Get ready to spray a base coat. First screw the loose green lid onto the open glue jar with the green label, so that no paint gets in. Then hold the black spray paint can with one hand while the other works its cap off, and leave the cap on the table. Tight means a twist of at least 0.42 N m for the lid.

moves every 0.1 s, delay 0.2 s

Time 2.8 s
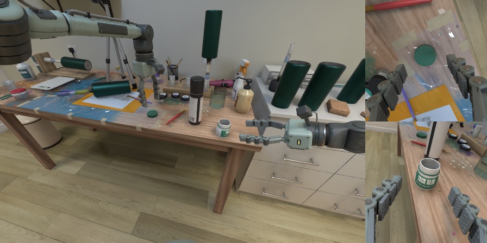C537 R556581343420534550553500584078e642535240 L467575387500600500450500413068e432505310

R496502503e500479514 L500504501
R492505506 L499509501
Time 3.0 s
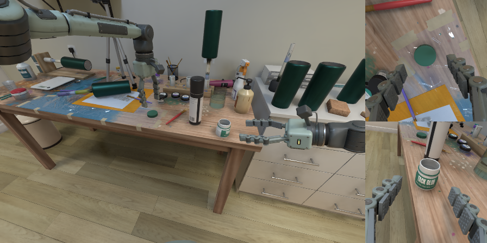C537 R556581343420534550553500585078e642534240 L467575387500600500450500413068e432505310

R488510509 L499515502
R484513512 L499520502
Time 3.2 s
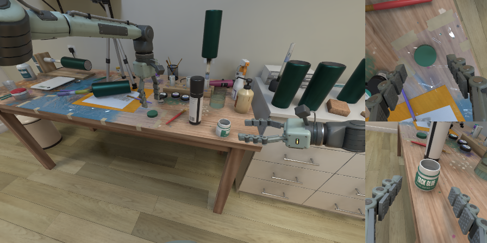C537 R555581344420534550553500585078e641530243 L467576387500600500450500413068e432505310

R481514514e490490536 L499523502
R479514515e490493534 L499521501
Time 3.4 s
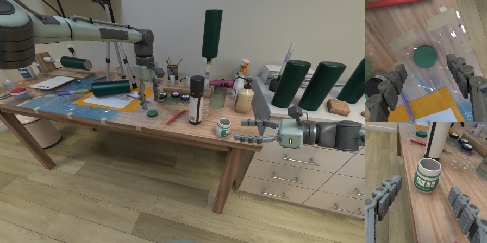C537 R552583347420534550553500585078e640525249 L466579388500600500450500413068e432506310

R479513514e489497532 L499519501
R482511511e490497526 L500515501
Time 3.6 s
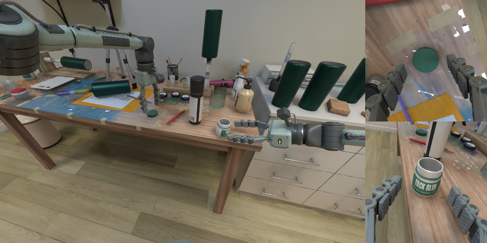C537 R548587350420534550553500585078e638523257 L466585388500600500451500413068e432509311

R488506508e491495519 L500511500
R494502504500501500500e494495511 L500505500
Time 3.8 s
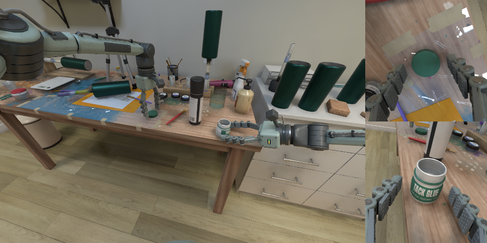C537 R543590353420534550553500585078e636522264 L466589388500600500451500413068e432511312

Re499497502
R500500500
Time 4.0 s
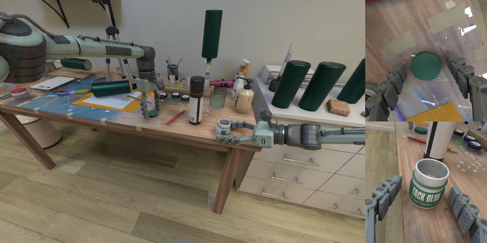C537 R541591354420534550553500585078e633521269 L466591388500600500451500413068e432512312

R500500500500500500460 L500500500500500500469
R500500500500500500460
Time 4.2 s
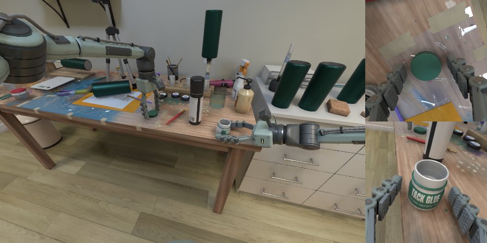C537 R540591354421534550554500584078e633521270 L466591388500600500451500413068e432513312

R500500500500500500460
hold
hold
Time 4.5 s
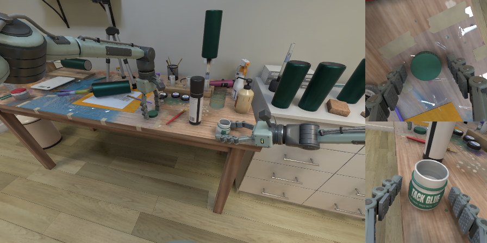C537 R540591354421534550554500584078e633521270 L466591388500600500451500413068e432513312

hold
hold
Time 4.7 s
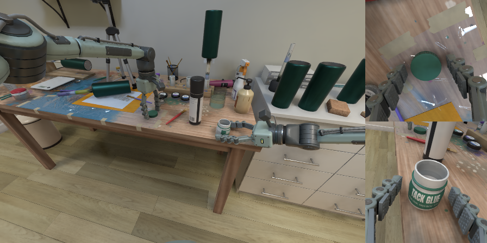C537 R540591354421534550554500584078e633521270 L466591388500600500451500413063e432513312

R500500500500500500462
hold
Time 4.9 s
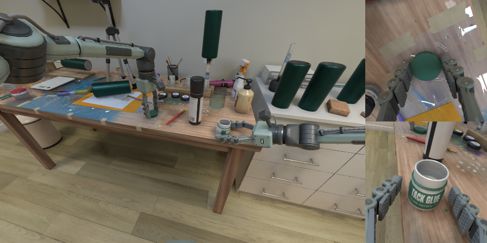C537 R540591354421534550554500584076e633521270 L466591388500600500451500413047e432513312

hold
hold
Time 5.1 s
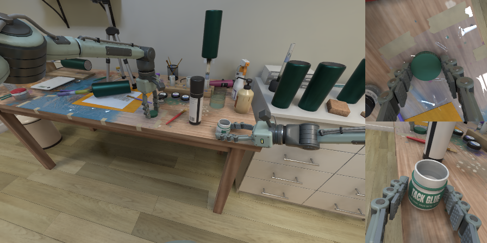C537 R540591354421534550554500584052e633521270 L466591388500600500451500413047e432513312

hold
hold
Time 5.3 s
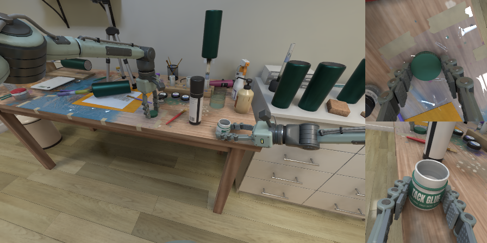C537 R540591354421534550554500584050e633521270 L466591388500600500451500413047e432513312

hold
L500493499
L501483497500499500500
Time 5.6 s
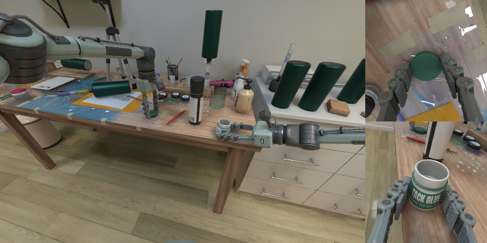C537 R540591354421534550554500584049e633521270 L466591388500600500451500413047e432513312

L504470491500496500500
L509462481500494500500
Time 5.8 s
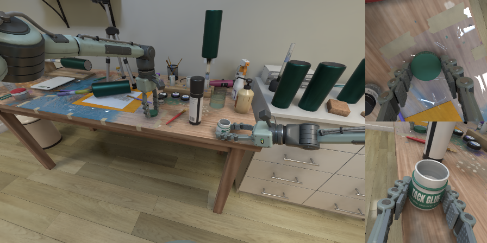C537 R540591354421534550554500584049e633521270 L466589388500600500451500413047e432512312

L515462468500492499500
L519468458499490499500e484464482
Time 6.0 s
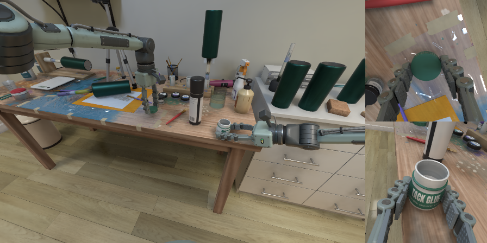C537 R540591354421534550554500584049e633521270 L467582385500600501454500411047e431508310

L523474452499489500500e488465481
L525479449499489500500e491469482
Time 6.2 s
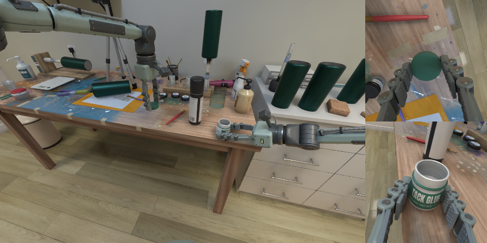C537 R540591354421534550554500584049e633521270 L471573377500600501460501408047e426501307

L529484450499489500500e497473484
L534487454498488500500e506477487
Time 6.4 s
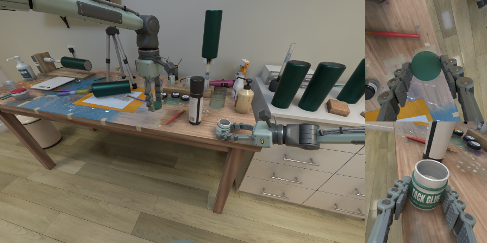C537 R540591354421534550554500584049e633521270 L477568366500600501468501405047e423493303

L544491465498488499500e521483495
L552495478499488499500
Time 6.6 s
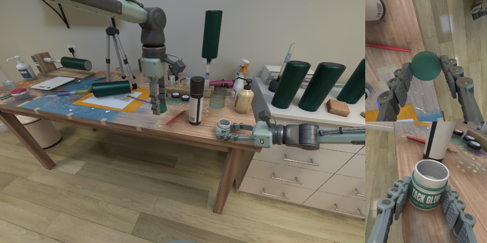C537 R540591354421534550554500584049e633521270 L483564356500600501476501403047e422486299

L558498493500489500500
L560498503500489500500e553504510
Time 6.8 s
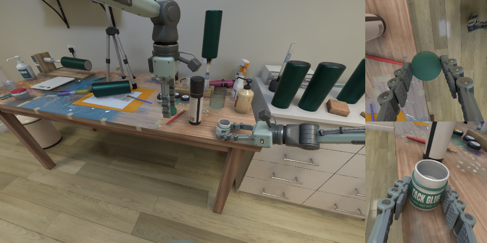C537 R540591354421534550554500584049e633521270 L493562349500600500485500401047e426482297

L559498510500489499500e556508508
L558498513501489499500e556513506
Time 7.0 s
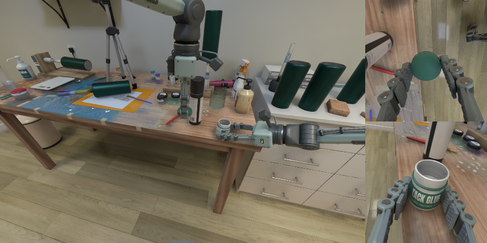C537 R540591354421534551554500584049e633521270 L506562348499600500494500400047e436482299

L553504512501489499500e552518505
L546510510501491499500
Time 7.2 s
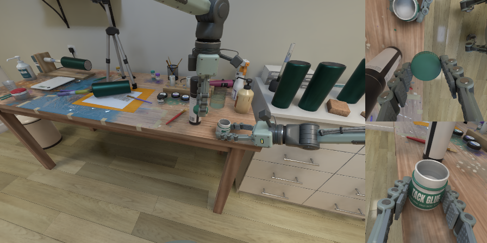C537 R540591354421534551554500584049e633521270 L519561351499600499502499400047e449483301

L527514507501494499500
L510515504501497499500e504515507
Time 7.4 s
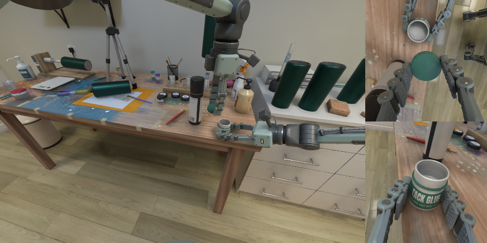C537 R540591354421534551554500584049e633521270 L531562353499600499511499401047e462487302

L501509502e495510506
hold
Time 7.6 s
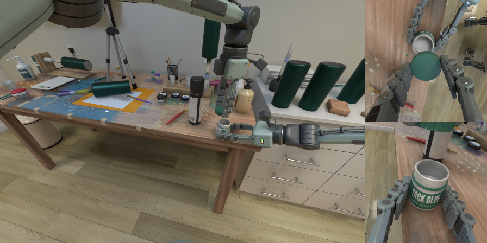C537 R540591354421534551554500584049e633521270 L535566354499600500515500401047e469492303

L499500500
hold
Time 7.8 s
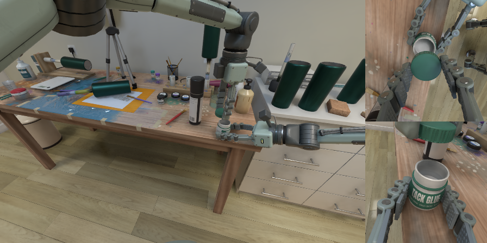C537 R540591354421534550554500584049e633521270 L536567354500600500515500401047e468494304

hold
hold
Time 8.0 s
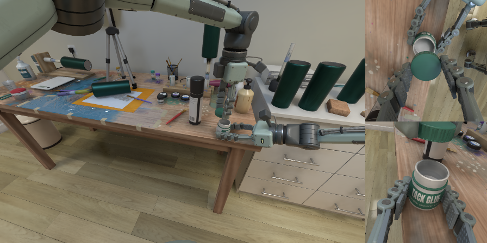C537 R540591354421534551554500584049e633521270 L535567354500600500515500401047e467494304

L502503501
L506506501
L510511501
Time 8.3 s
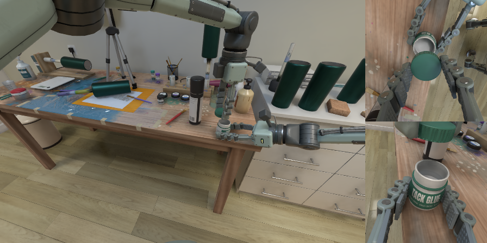C537 R540591354421534551554500584049e633521270 L535567354500600500515500401047e467494304

L511514501
L508513500
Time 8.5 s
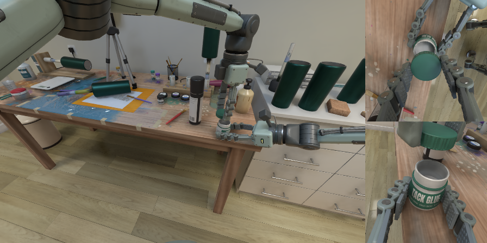C537 R540591354421534551554500584049e633521270 L537569354500600500515500401047e469495305

L504510500
L501507500
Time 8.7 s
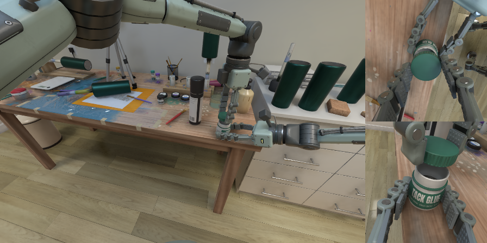C537 R540591354421534551554500584049e633521270 L539572355500600500515500401047e471498305

L500506500
L500504501
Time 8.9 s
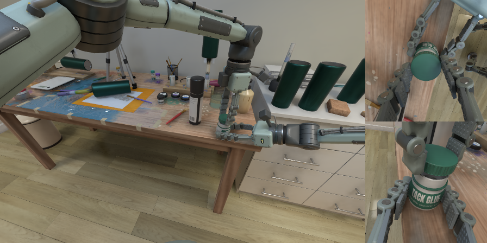C537 R540591354421534551554500584049e633521270 L540574355500600500515500401047e472499305

L500504500
L500505500
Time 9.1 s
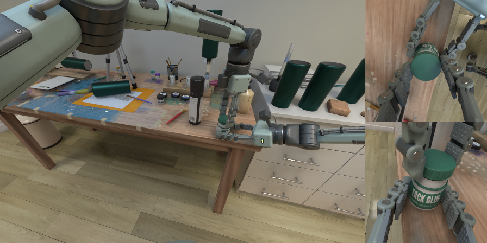C537 R540591354421534550554500584049e633521270 L540575355500600500515500401047e472500305

L500506500
hold
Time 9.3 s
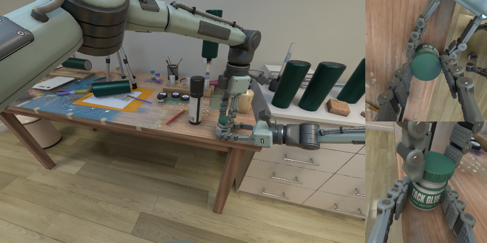C537 R540591354421534550554500584049e633521270 L540576355500600500515500401047e472500306

hold
L500502500500513500505
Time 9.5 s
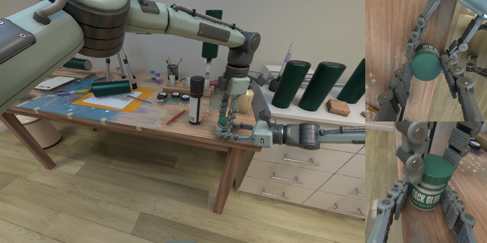C537 R540591355421534551554500584050e633521270 L540577355500600500515500401047e472501306

L500502500500527500500e499502502
L500503500500539501500
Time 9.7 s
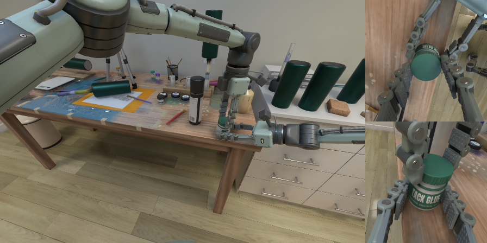C537 R540591355421534551554500584049e633521270 L540577355500600500512500401047e472501306

L501502499500548501500
L500503499500552500500e496506504
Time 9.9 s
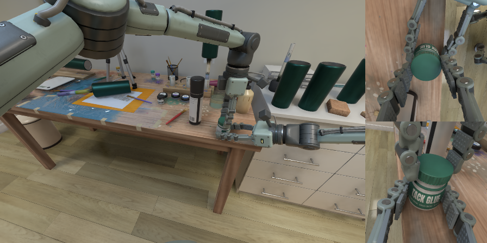C537 R540591354421534551554500584049e633521270 L540577355500600500488500401047e472502306

L500503500499553500500
L500503500499554501500
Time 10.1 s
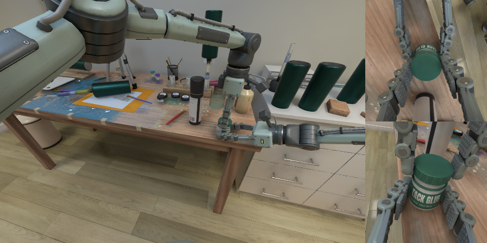C537 R540591354421534551554500584049e633521270 L540577355500600500452500412047e471503307

L500503499500553501500e497507504
L500503499500553500500
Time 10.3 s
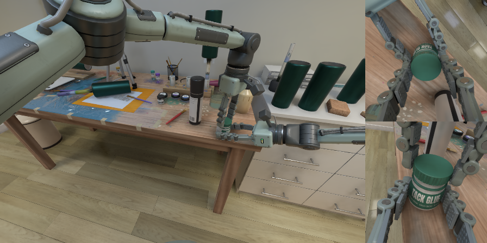C537 R540591354421534551554500584049e633521270 L540577355500600500421500438047e470504308

L500503499499553500500e498506503
L500503500499553501500
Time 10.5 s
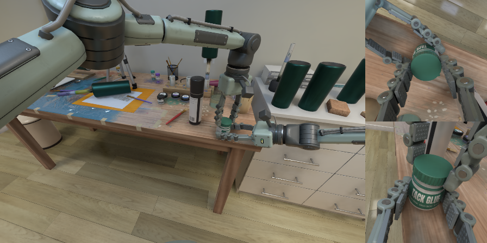C537 R540591354421534551554500584049e633521270 L540577355500600501404500474047e469506308

L500503499499553501500
L500503499499553501500e499507502
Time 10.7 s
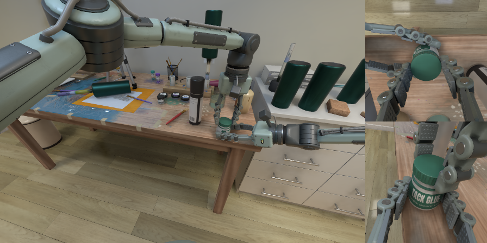C537 R540591354421534551554500584049e633521270 L540577355500600500401500513047e468507309

L500503499499553501500
L500503499499553501500e499507502
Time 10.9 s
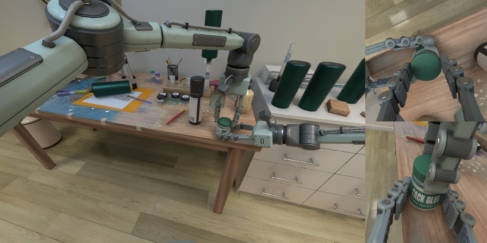C537 R540591354421534551554500584049e633521270 L540577355500600500414500551047e468509310

L500503500499553501500
L500503500500553501500e499504501
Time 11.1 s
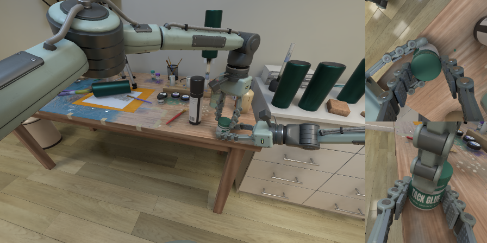C537 R540591354421534551554500584049e633521270 L540577355500600500440500580047e468510310

L500503500500553500500
L500503500500553501500
